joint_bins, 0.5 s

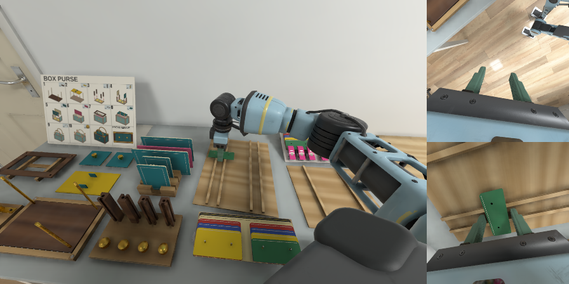R joints 110 42 -80 76 81 -90 -17, 612 -311 25, 1 0 -100, -77 64 -1, 53. L joints 126 79 -67 129 -71 110 -26, 355 359 212, 0 0 -100, -98 -18 0, 52. Torso joints 353. Base. Camera 207 -43 466, 68 -39 -62, -50 -87 0

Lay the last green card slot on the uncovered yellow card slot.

128 128 128 128 128 128 128 96 128 128 128 128 128 128 128 119 128 128 128 128
